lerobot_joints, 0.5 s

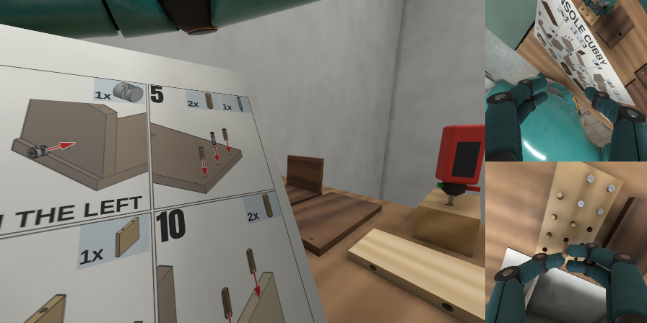R joints 130 14 -98 68 111 -73 144, 474 145 66, 0 -1 -100, 40 -92 1, 1, tips 0 -10 129, 12 9 130, -12 7 130. L joints 153 63 -62 120 -37 102 52, 245 86 386, 2 1 -100, 65 -76 1, 54, tips 0 36 145, 12 -35 147, -12 -35 147. Torso joints 395. Base. Camera 173 -52 201, 82 -56 -14, -57 -83 0
{"right_j1.pos": 129.7, "right_j2.pos": 13.5, "right_j3.pos": -97.8, "right_j4.pos": 68.2, "right_j5.pos": 111.1, "right_j6.pos": -73.3, "right_j7.pos": 143.5, "right_grip.pos": 1, "right_thumb_x.pos": 0.0, "right_thumb_y.pos": -10.1, "right_thumb_z.pos": 128.9, "right_index_x.pos": 11.5, "right_index_y.pos": 8.9, "right_index_z.pos": 130.4, "right_middle_x.pos": -11.5, "right_middle_y.pos": 6.8, "right_middle_z.pos": 129.9, "left_j1.pos": 153.1, "left_j2.pos": 63.1, "left_j3.pos": -62.1, "left_j4.pos": 120.0, "left_j5.pos": -36.8, "left_j6.pos": 101.6, "left_j7.pos": 52.4, "left_grip.pos": 43, "left_thumb_x.pos": 0.0, "left_thumb_y.pos": 35.9, "left_thumb_z.pos": 145.3, "left_index_x.pos": 11.5, "left_index_y.pos": -35.3, "left_index_z.pos": 146.8, "left_middle_x.pos": -11.5, "left_middle_y.pos": -34.6, "left_middle_z.pos": 146.6, "t1.pos": 394.9, "forward.pos": 0.0, "left.pos": 0.0, "turn_left.pos": 0.0}

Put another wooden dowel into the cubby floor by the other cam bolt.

{"right_j1.pos": 130.0, "right_j2.pos": 15.1, "right_j3.pos": -97.1, "right_j4.pos": 69.5, "right_j5.pos": 111.0, "right_j6.pos": -74.0, "right_j7.pos": 141.0, "right_grip.pos": 1, "right_thumb_x.pos": 0.0, "right_thumb_y.pos": -11.2, "right_thumb_z.pos": 128.9, "right_index_x.pos": 11.5, "right_index_y.pos": 7.6, "right_index_z.pos": 129.6, "right_middle_x.pos": -11.5, "right_middle_y.pos": 7.0, "right_middle_z.pos": 129.4, "left_j1.pos": 153.2, "left_j2.pos": 63.0, "left_j3.pos": -62.1, "left_j4.pos": 120.0, "left_j5.pos": -36.8, "left_j6.pos": 101.6, "left_j7.pos": 52.4, "left_grip.pos": 43, "left_thumb_x.pos": 0.0, "left_thumb_y.pos": 36.1, "left_thumb_z.pos": 145.3, "left_index_x.pos": 11.5, "left_index_y.pos": -35.6, "left_index_z.pos": 146.9, "left_middle_x.pos": -11.5, "left_middle_y.pos": -35.7, "left_middle_z.pos": 146.6, "t1.pos": 394.9, "forward.pos": 0.0, "left.pos": -0.1, "turn_left.pos": 0.0}
